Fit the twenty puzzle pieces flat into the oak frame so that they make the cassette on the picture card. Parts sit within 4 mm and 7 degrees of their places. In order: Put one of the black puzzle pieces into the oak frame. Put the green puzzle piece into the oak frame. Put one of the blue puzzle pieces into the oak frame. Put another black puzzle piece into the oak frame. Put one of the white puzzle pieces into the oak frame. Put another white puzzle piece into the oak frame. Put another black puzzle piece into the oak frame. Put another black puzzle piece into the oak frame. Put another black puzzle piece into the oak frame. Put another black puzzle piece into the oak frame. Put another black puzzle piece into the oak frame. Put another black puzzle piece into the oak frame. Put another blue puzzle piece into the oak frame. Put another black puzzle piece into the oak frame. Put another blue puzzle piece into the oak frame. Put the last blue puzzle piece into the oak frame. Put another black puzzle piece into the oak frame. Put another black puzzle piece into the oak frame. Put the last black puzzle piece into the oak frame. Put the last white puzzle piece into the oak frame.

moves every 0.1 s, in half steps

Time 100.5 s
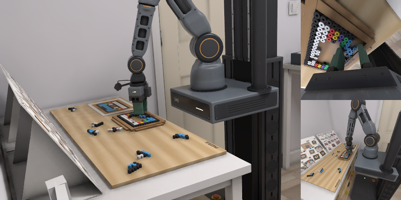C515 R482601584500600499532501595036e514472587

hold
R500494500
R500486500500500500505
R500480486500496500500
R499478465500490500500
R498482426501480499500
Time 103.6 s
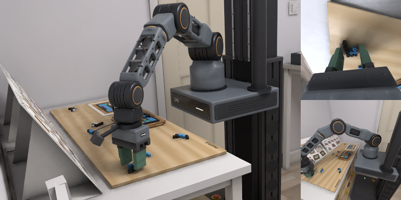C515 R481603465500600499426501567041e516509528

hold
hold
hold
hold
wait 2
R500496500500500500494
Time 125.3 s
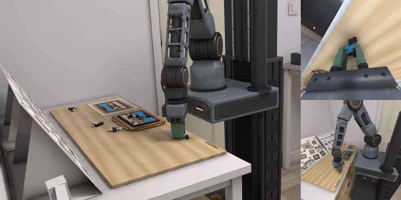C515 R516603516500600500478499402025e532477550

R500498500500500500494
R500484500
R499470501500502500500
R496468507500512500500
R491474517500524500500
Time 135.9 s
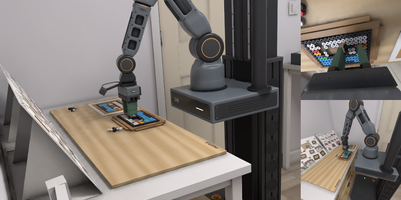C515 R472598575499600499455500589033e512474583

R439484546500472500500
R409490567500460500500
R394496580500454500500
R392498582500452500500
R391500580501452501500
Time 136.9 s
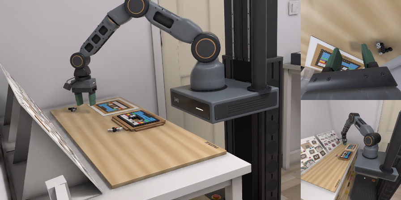C515 R419595615500600499404500528052e489495602

R399504574501454501500
R411508566501460501500
R433518549501470501500
R457524531501482501500
R480518514501492501500
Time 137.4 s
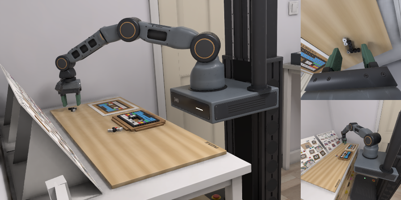C515 R402599628500600500400500501052e479518609

R493508504
hold
R499500499
hold
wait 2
R499512499
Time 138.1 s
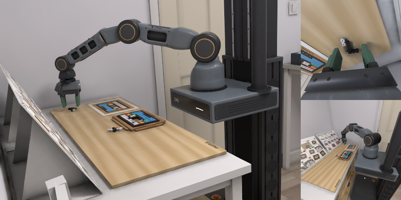C515 R401600628499600500400499501052e479520609

R499524499500500500482
R499520499
R500508500
hold
hold
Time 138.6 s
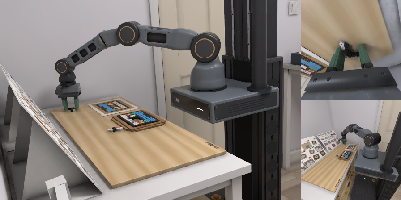C515 R401603628499600500400499501039e478523609

hold
R500498500500500500494
R500486500
R501470499
R513468490500510500500
R526474477500526500500
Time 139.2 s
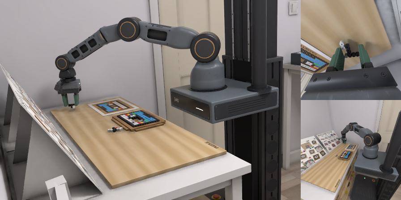C515 R403598626499600500400499506039e479518609

R550482456499552499500
R574488438499576499500
R587494428500586500500
R588498427500588500500
R587500428499588499500
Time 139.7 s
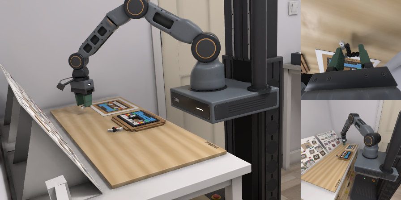C515 R422596610499600500427499568039e488496601

R587500428499590499500
R585498427499588499500
R585500427499588499500
R587500428499588499500
R587500428499590499500
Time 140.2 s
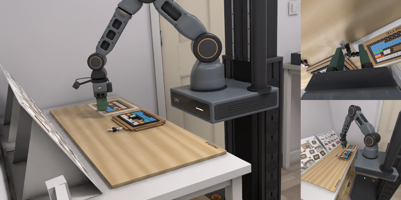C515 R445596592499600500498500600039e499483592

R585500427499590499500
R584500428499588499500
R584500428500588500500
R585500430500588500500
R578502434499582499500
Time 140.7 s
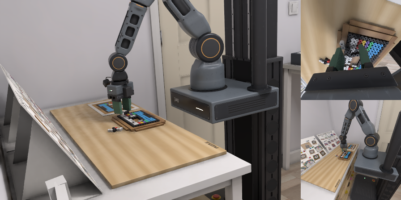C515 R467596573499600500570501571039e510475583

R567504442499572499500
R548512458499552499500
R530516473499532499500
R514512489499516499500
R504504496
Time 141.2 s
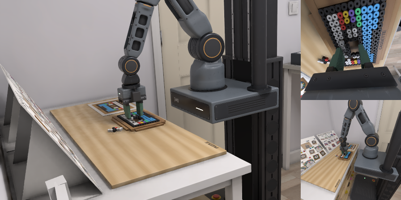C515 R477598566500600499590500543039e514473578

hold
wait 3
R500502500
R499504501
R499506501
R499510501
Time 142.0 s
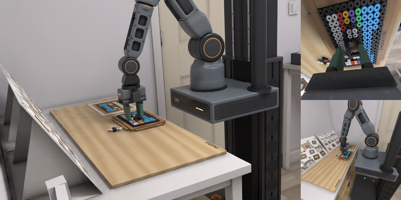C515 R476599566500600499590500543039e513474578

R500512500
R500500500
hold
hold
hold
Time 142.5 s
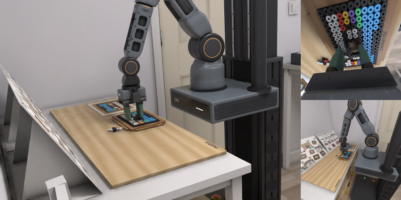C515 R476599566500600499590500543039e513474578

hold
hold
R500494500
R500490500
R500492500
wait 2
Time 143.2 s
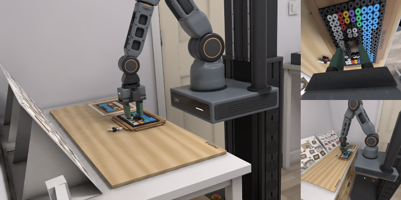C515 R476598566500600499590501543039e514473578

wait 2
R500502500501498499500
R501506501504500493500
R501510501503500492500
R500510500503500494500
R500508500
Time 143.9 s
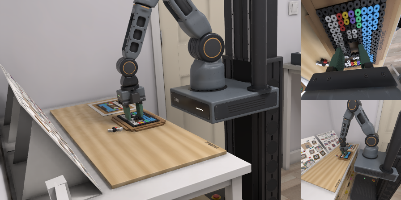C515 R476600566504600501590496544039e511475578

R501506499500500500500
R500502500
hold
hold
R500500500500500500510
R500500500500500500504
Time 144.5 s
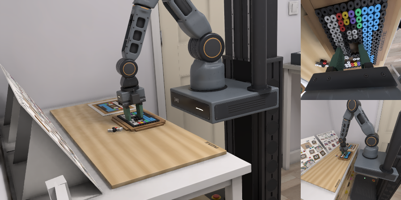C515 R477600566504600501590496544039e511475577

hold
hold
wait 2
R500498500
R500490500
R499482499500496500500
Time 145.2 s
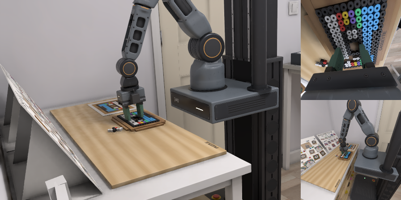C515 R477600566504600501590495544043e511475577

R497480497500484500500
R494482494497466500500
R492488489497440500500
R489492486497420500500
R487498484496412499500
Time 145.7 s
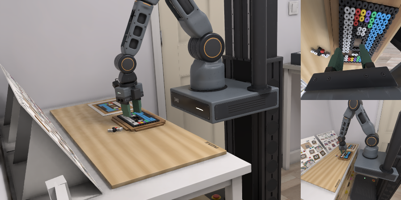C515 R475596563503600502565497576043e514473577

R487500484496410499500
R487500484497410500500
R486500483497412500500
R486500483497412500500
R487500484496410499500
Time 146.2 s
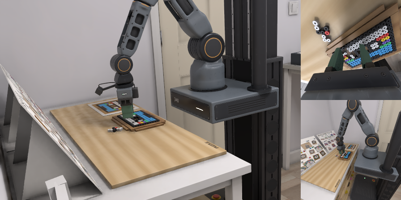C515 R471596559503600501491499600043e512475575

R487500484497410500500
R487500484497410500500
R487500484497412500500
R487500484497412500500
R487500484497410500500
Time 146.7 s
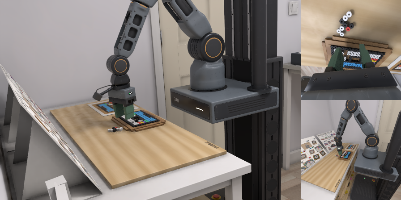C515 R468596556502600501427501568043e511476574

R487500484497410500500
R487500484497412500500
R487500484497412500500
R486500483499410501500
R487500484499410501500
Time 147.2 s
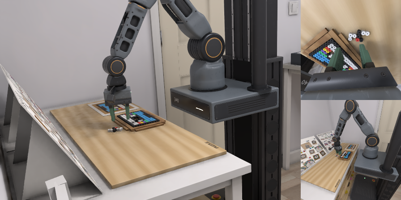C515 R465596551501600500401501486043e510478572

R487500484499410501500
R487498484499410501500
R487500484499410501500
R487502484499414501500
R489506486500422500500
